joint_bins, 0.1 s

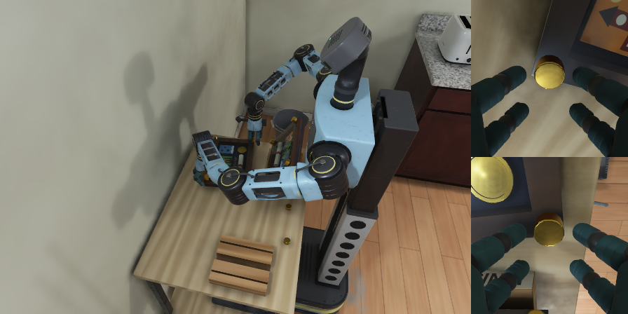R joints 62 71 -92 120 70 -72 141, 355 -276 59, -5 0 -100, 1 -100 0, 38, tips 18 -27 131, 19 27 131, -19 27 131, -19 -27 131. L joints 67 6 -86 61 -112 83 -100, 510 15 60, -2 5 -100, -92 -40 0, 37, tips 18 27 131, 19 -27 131, -19 -27 131, -19 27 131. Torso joints 741. Base. Camera 180 797 1089, 17 -66 -73, -97 -23 -2

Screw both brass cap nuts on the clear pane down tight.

129 128 128 128 128 127 112 75 128 131 128 128 125 128 128 126 128 128 131 128 127 127 129 127 128 129 139 73 128 125 128 128 131 128 128 131 128 128 126 128 128 128 128 128
